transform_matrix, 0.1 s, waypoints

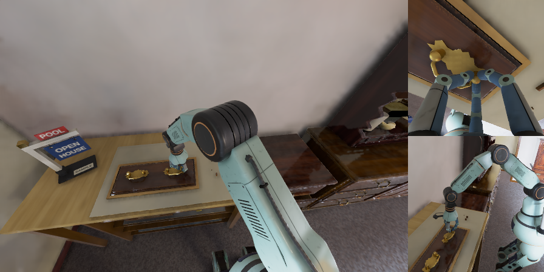R 465 287 55, 0 -1 -100, 11 -99 1, 10, tips 0 -12 146, 11 5 145, -12 8 146. Base. Camera 53 202 724, 69 -7 -72, -10 -99 0
matrix: 0.994 0.109 -0.004 0.465 0.109 -0.994 -0.007 0.287 -0.005 0.006 -1.000 0.055; gripper: 0.010; thumb: 0.000 -0.012 0.146; index: 0.011 0.005 0.145; middle: -0.012 0.008 0.146
base: 0.000 0.000 0.000

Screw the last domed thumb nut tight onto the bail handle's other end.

matrix: 0.977 0.212 -0.004 0.464 0.212 -0.977 -0.007 0.286 -0.005 0.006 -1.000 0.055; gripper: 0.004; thumb: 0.000 -0.013 0.146; index: 0.012 0.005 0.145; middle: -0.011 0.008 0.146
